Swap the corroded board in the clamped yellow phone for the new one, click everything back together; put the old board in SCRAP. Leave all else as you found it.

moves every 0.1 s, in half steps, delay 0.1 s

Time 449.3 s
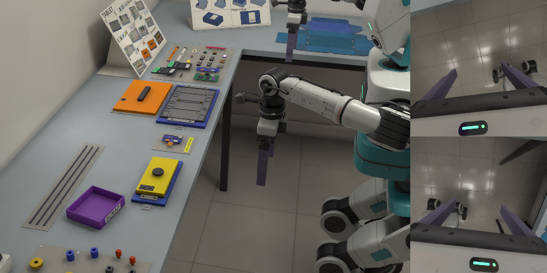C533 R590693707500600500526500597128e662641725 L548703527500600500526500597128e607640481

hold
R514500497
R533500494e522524516
R560500491e540540523
R586500486e560546523
R600500484
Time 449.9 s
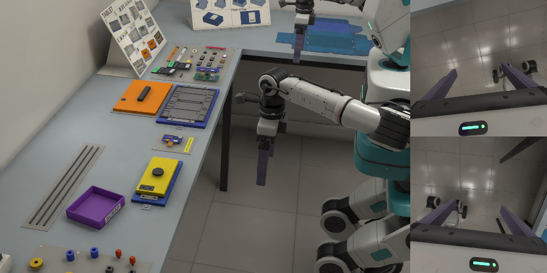C533 R603693705499600500526500597128e670648729 L548703528500600500526500597128e607640481

R603500483
R586500486
R563500490
R538500492
hold
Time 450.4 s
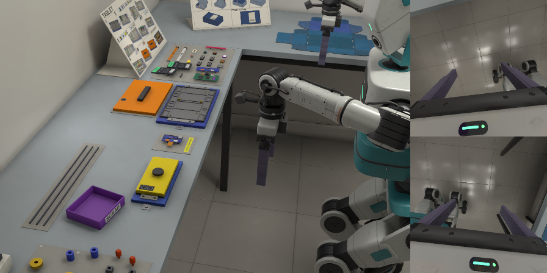C533 R622693701499600500526500597128e682660732 L548703527500600500526500597128e607640481

hold
hold
hold
L501500498
L500498494500498500500
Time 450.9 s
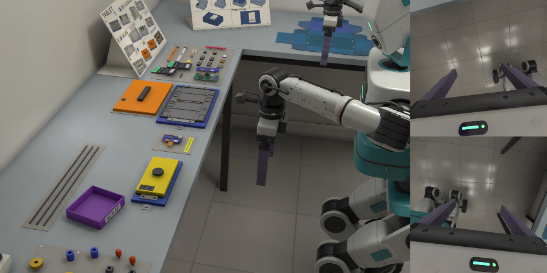C533 R623693701500600500526500597128e682660732 L548703527500600500526500597128e607640481

L502498490500496500500
L502496486502494501500e511500494
L503496482502494501500e515500491
L505494478502492501500e517502490
L506496476502492501500e518506488
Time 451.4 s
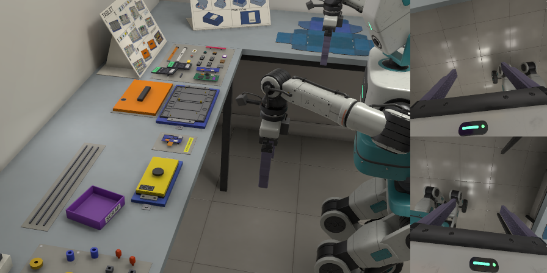C533 R623693701500600500526500597128e682660732 L549701523499600501521499598128e610640479

L506496474502490501500e518508488
L508496471502490501500e521508487
L509496469504490500500e523510486
L511498470504488500500e524512484
L512500471504488500500e524516484
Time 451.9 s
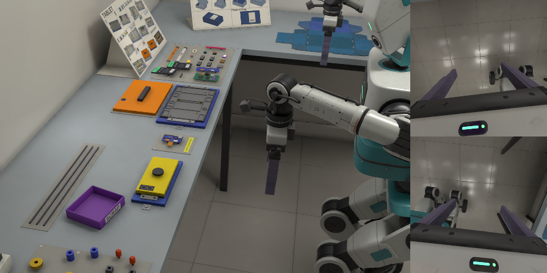C533 R623693701500600500526500597128e682660732 L551700515498600505511495599128e616644474

L514500471504488500500e524518484
L514502471507488499500e522522483
L514506473510488498500e522524483
L514510478510488498500e521524485
L516510483508490497500
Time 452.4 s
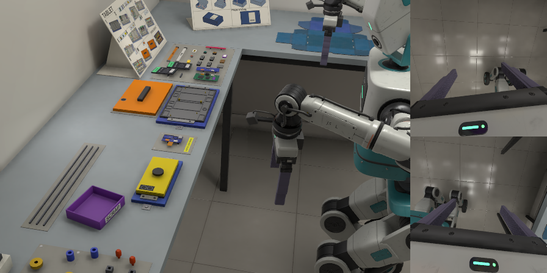C533 R623693701500600500526500597128e682660732 L554701509499599512501488599128e622649471

L515512485510492498500
L514514488510492496500e513538486
L513516495510494496500e507538488
L511518500510496496500e502538490
L508516506510496496500e501536492
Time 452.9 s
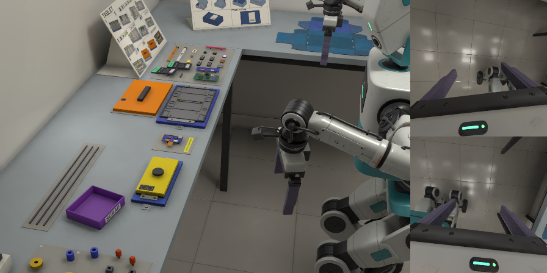C533 R623693701500600500526500597128e682660732 L558705506501597523493477597128e626660466

L506516511511498494500e492540494
L506516516511502494500e489540495
L502514520510504496500e486534498
L501512524509504495500e480532500
L500510526507506494500e473530502
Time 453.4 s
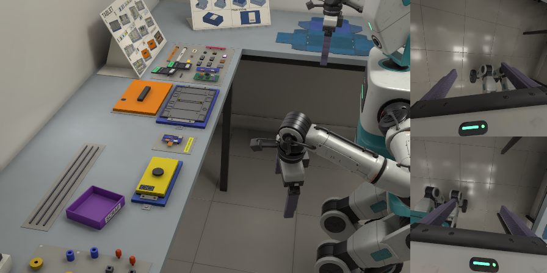C533 R623693701500600500526500597128e682660732 L559709510506594533492468594128e623670465

L498506525506508496500e475524502
L494502524503510499500e477518503
L491498520502510501500e474514506
L490496518499512502500e473510508
L490494518499512502500e473508508
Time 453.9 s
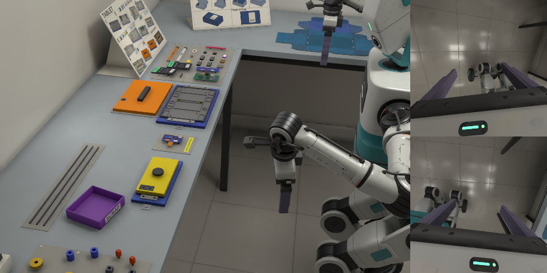C533 R623693701500600500526500597128e682660732 L558710516510593535499465594128e617674467

Re501498498 L489492517497512503500e475500509
Re501498498 L490488513495510502500e476494510
Re501498498 L489484511494510504500e476488510
Re501500498 L490484509494510504500e478486510
L491482507492510503500e482484512
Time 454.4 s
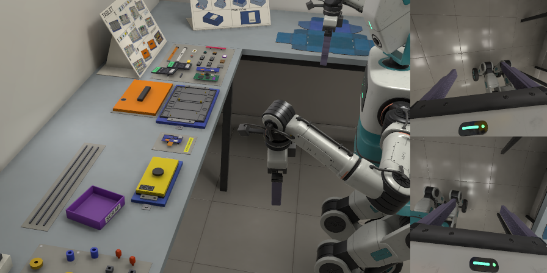C533 R623693701500600500526500597128e682659732 L555707520510595530510469595128e610674469

L491480505491508505500e483482510
L490478502490508504500e485480509
L492478499490506504500e487474510
L493478495490506504500e492472508
L494476493490504504500e492474508
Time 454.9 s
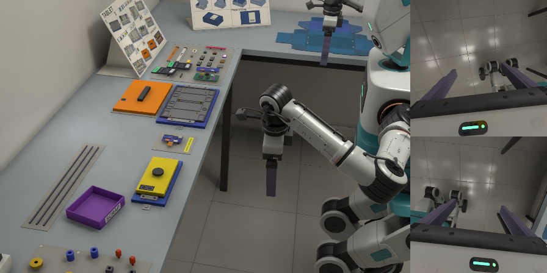C533 R623693701500600500526500597128e682660732 L553701520508598519519479596128e605667472

L495476491489502506500e495474507
L495476491489502506500e498476506
L496476490490502504500e498478506
L497478488490502502500e500478504
L499480487492500503500e503480503
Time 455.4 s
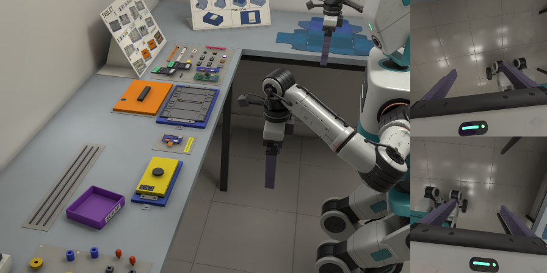C533 R623693701500600500526500597128e682659732 L551694518505599509522490597128e604660474

L498480488492500503500e506480502
L498482488492500503500e506482502
L500484489492498503500e506484502
L501486487494498504500e506484502
L500486489495500502500
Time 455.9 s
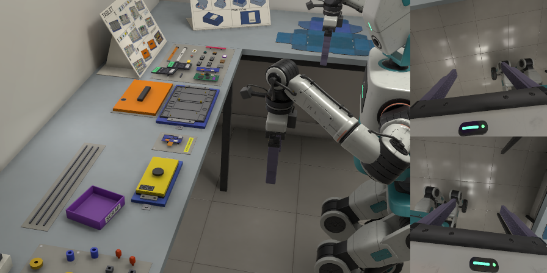C533 R623693701500600500526500597128e682660732 L551690514501600503521497598128e606655474

L501490492496500500500
L500492494497498501500
L500494496
L501498498499500502500
L500500500
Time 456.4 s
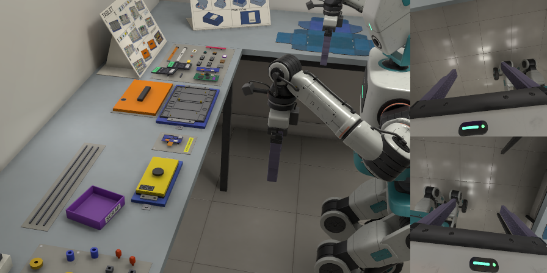C533 R623693701500600500526500597128e682659732 L551688513500600500520500598128e606654474

hold
hold
hold
B505500500
B515500500
B526500500
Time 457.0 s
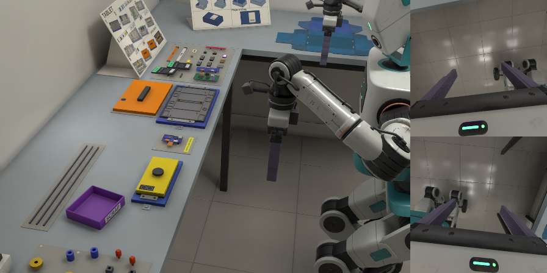C533 R622693701500600500526500597128e682660732 L550687513499600500520500598128e606654474

B537500500
B546500500
B554500500
B560500500
B564500500
